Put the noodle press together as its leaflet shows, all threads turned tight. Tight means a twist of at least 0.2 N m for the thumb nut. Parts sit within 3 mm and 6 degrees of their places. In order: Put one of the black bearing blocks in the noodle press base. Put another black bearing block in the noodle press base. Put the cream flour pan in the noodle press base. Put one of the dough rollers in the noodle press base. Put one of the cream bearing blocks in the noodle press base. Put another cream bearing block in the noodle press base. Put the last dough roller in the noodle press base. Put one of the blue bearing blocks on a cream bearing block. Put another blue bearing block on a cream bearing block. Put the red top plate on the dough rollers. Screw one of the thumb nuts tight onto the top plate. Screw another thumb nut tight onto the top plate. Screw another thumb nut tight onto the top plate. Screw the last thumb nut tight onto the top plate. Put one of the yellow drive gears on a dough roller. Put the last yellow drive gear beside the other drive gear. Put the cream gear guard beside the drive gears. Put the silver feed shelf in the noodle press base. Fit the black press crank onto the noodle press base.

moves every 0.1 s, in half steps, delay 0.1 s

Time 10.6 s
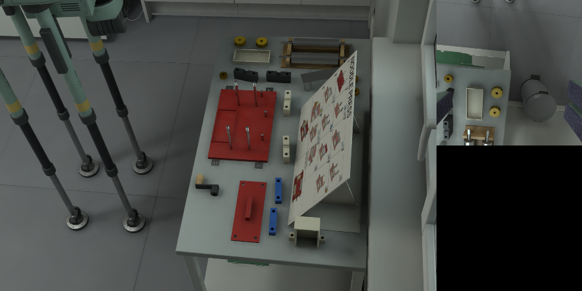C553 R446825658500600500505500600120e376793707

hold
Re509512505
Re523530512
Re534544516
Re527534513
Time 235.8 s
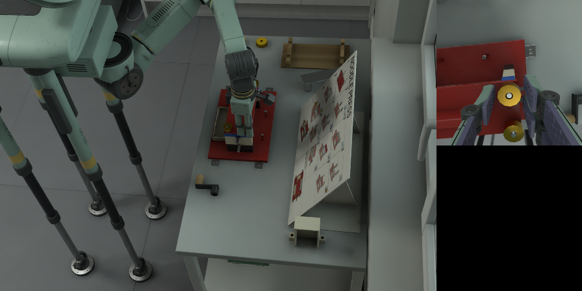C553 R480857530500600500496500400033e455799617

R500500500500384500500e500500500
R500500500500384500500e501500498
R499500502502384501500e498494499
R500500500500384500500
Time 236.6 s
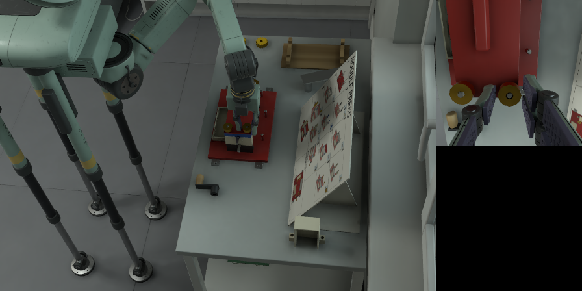C553 R480857530500600500599500489029e452794616

R500500500500592500500
R500500500500614500500e521552503
R501500498500618500500
R501500498500618500500
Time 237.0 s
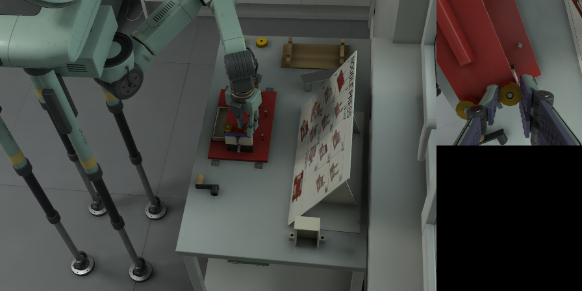C553 R480857530500600500573500431024e457805617

R501500498499618502500
R500500500499616502500
R501500498500618500500e504510502
R501500498500618500500e497490501
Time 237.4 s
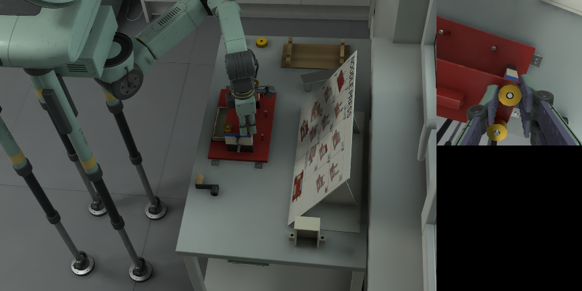C553 R480857530500600500504500400024e459811617

R500500500500618500500e496492503
R500500500500618500500e498500504
R500500500499618502500e500502500
R500500500499620502500e499500502
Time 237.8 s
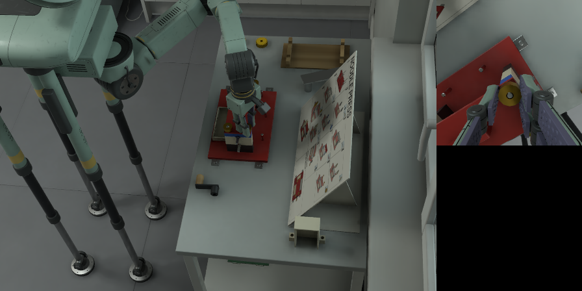C553 R480857530500600500425500434024e459810617

R498500499500618500500e500500500
R498500499500616500500e499494497
R500500500500616500500
R500500500500616500500e499500502
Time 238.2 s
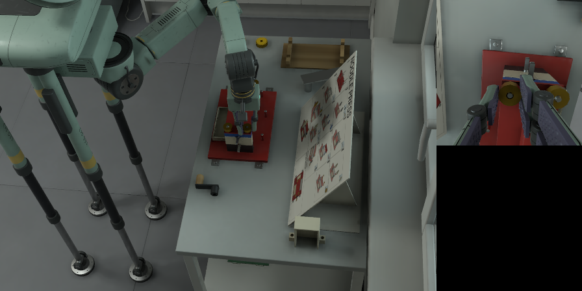C553 R480857530500600500401500517024e459810617

R500500500500618500500e500502500
R500500500500618500500e498494499
R499500502500618500500e500500500
R499500502500618500500e498494499
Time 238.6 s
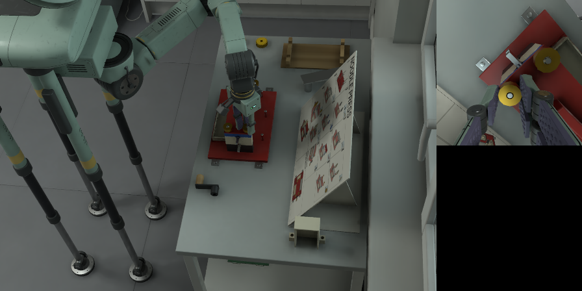C553 R480857530500600500460500592024e459811617

R499500502500620500500e500502500
R500500500500616500500e501502498
R500500500500618500500e501500498
R500500500500616500500
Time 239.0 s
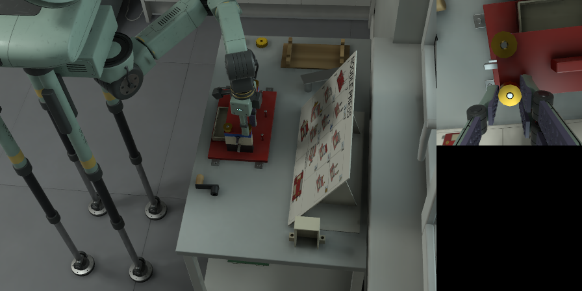C553 R480857530500600500536500593024e459811617

R502500501500612500500
R502500501500568500500
hold
R502500501500504500500
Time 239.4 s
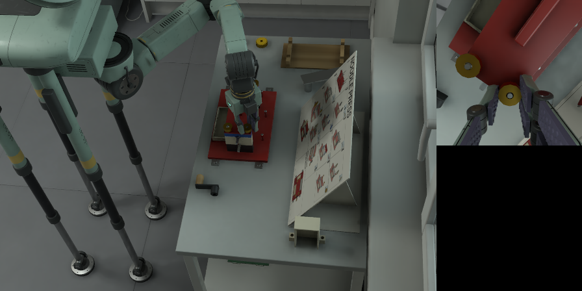C553 R480857530500600500589500545024e461815616

hold
hold
R502500501500494500510
R502500501500482500509
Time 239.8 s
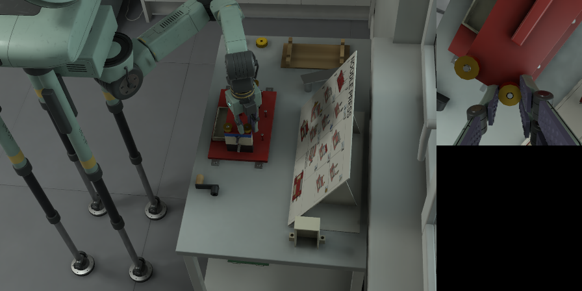C553 R480857530500600500590500543024e461815616

R502500501500444500500
R500500500500406500500e486460504
R498500499500386500500
R500500500500384500500
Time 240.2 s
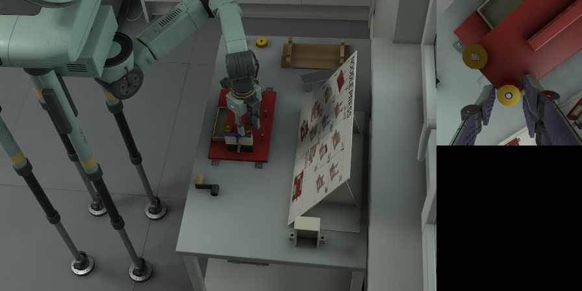C553 R480857530500600500558500582033e458808617

R500500500500384500500
R500500500500384500500
R500498500500386500500e489476499
R500498500500386500500e493486501
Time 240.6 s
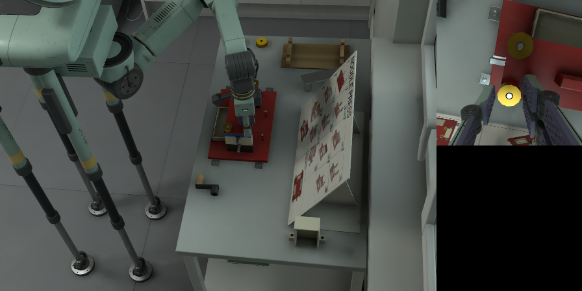C553 R480857530500600500475500597033e455801617

R500500500500382500500e499500502
R500500500500382500500e497496501
R500500500500386500500e499500502
R502500501500386500500e499498502
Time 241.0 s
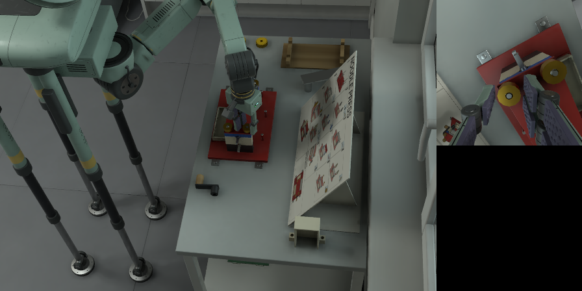C553 R480857530500600500409500542033e455800617

R500500500500384500500e504508502
R500500500501382498500e499500502
R500500500501384498500e500502500
R500500500500384500500e496492500
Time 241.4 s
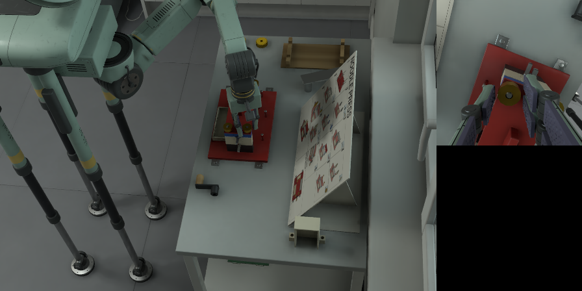C553 R480857530500600500409500458033e455800617

R500500500500382500500e502504501
R500500500500386500500e502504501
R500500500500386500500e502504501
R500500500500382500500e497496501
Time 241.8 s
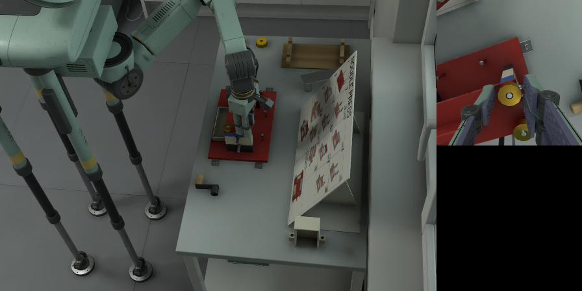C553 R480857530500600500474500403033e455800617

R500500500500382500500e498496499
R500500500500384500500e498494499
R500500500500386500500e500500500
R500500500500384500500e498498499
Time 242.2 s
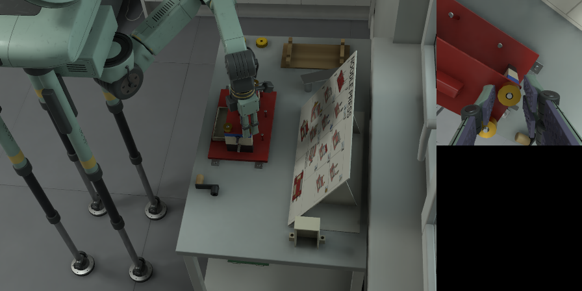C553 R480857530500600500557500418033e455799617

R500500500500382500500e500500500
R500500500500392500482e496488498
R498500499500428500500
R500500500500476500500
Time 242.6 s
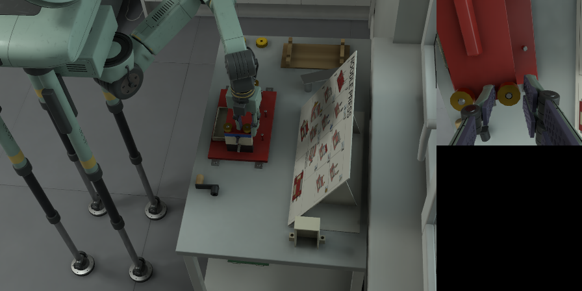C553 R480857530500600500599500486032e454797617

R500500500500542500500
R500500500500592500500
R500500500500616500500e520550502
R502500501500618500500
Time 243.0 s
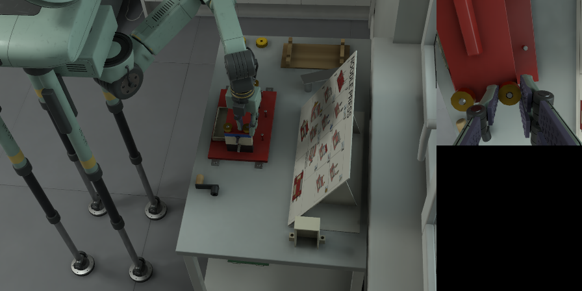C553 R480857530500600500591500459025e455800617

R502500501500618500500
R502500501500616500500
R502500501500618500500e505512498
R500500500500620500500
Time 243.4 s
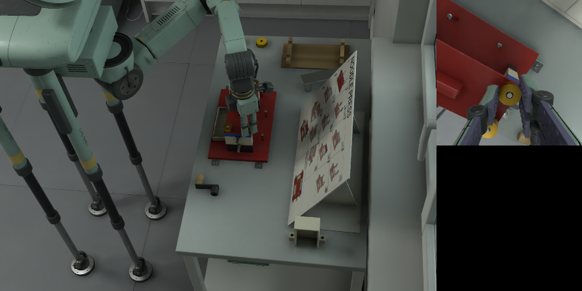C553 R480857530500600500515500401024e459810617

R500500500500620500500e498494499
R501500498500618500500
R500500500500618500500e498494499
R500500500500618500500e500498500
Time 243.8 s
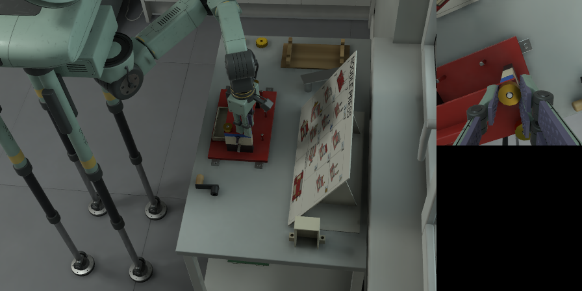C553 R480857530500600500441500419024e459811617

R500500500500618500500e500500500
R501500498500620500500e500500500
R500500500500620500500e498496499
R500500500500618500500e498494499
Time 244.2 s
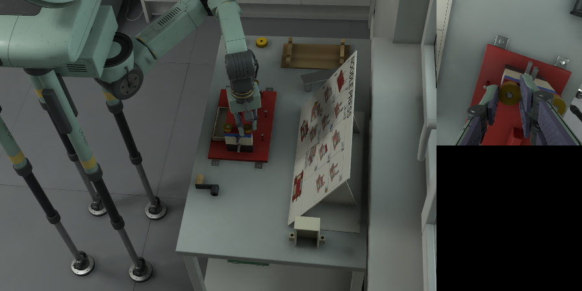C553 R480857530500600500400500506024e459811617

R500500500500616500500e503506499
R500500500500618500500e500498500
R500500500500616500500
R500500500500616500500e499500502
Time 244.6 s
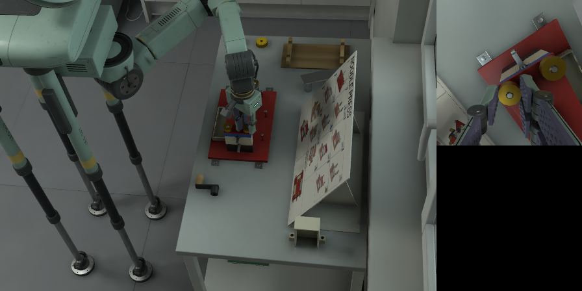C553 R480857530500600500441500581024e459812617

R500500500500620500500e499500502
R500500500500618500500e496488498
R500500500500618500500e499500502
R500500500500620500500
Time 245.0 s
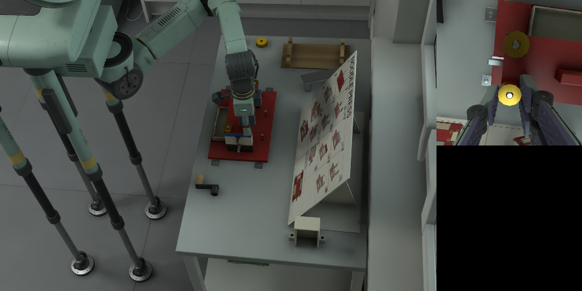C553 R480857530500600500525500597024e459811617

R500500500500618500500
R500500500500610500500
R500500500500568500500
R500500500500526500500
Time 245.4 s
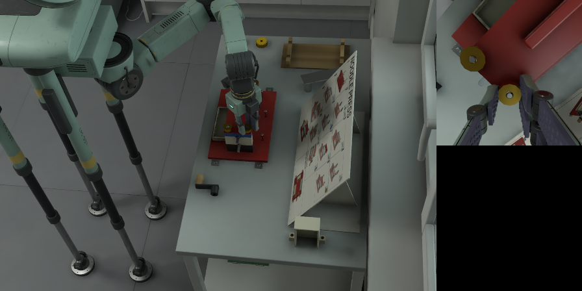C553 R480857530500600500584500554024e461817616

hold
hold
R500500500500500500510
R500500500500500500509
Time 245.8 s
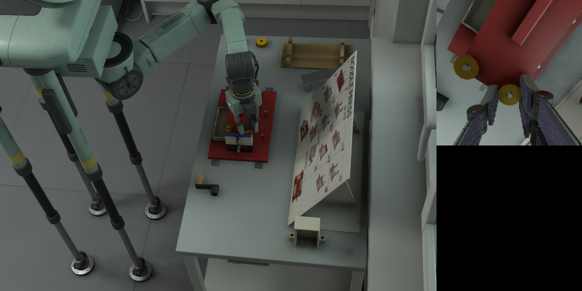C553 R480857530500600500590500543024e462818616

hold
hold
R500500500500492500500
R500500500500454500500
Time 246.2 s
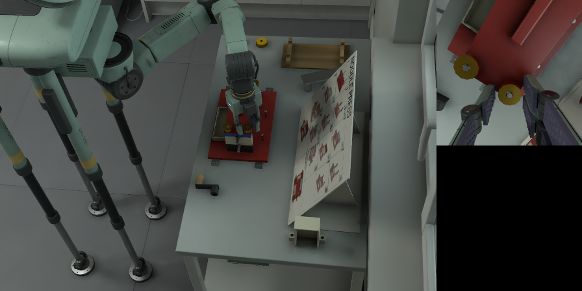C553 R480857530500600500589500546033e462818616

R500500500500414500500e481446510
R500500500500394500500e472422510
R500498500500394500500
R500500500500392500500e487470502
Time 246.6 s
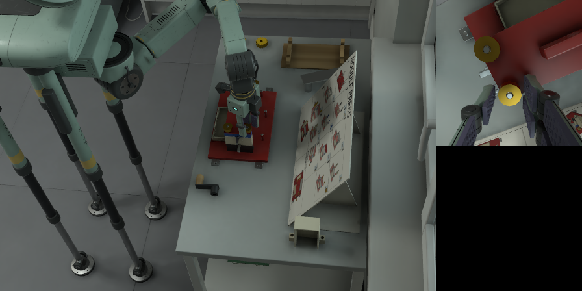C553 R480857530500600500546500589033e458808617

R500500500500394500500
R500500500500392500500
R502500501498390499500e486470501
R500500500498390499500e496496503
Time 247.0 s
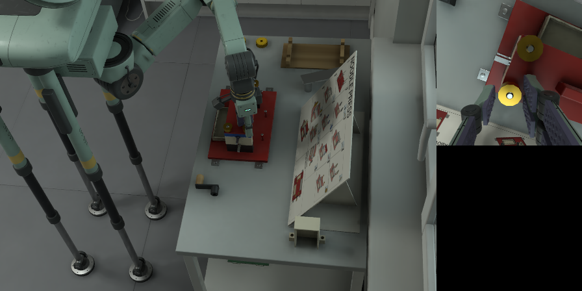C553 R480858530500600501468499595033e455800617

R499500502500392500500e502506501
R500500500500394500500e502506501
R500498500500394500500e500500500
R500500500500394500500e501500498
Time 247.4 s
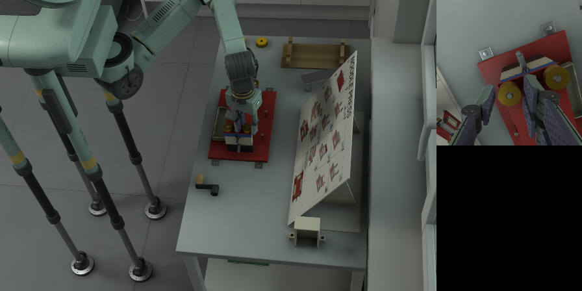C553 R480857530500600500405500533033e455800617

R500500500500390500500e500498500
R500500500500392500500e502504501
R500500500500394500500e499500502
R500500500500390500500e500502500
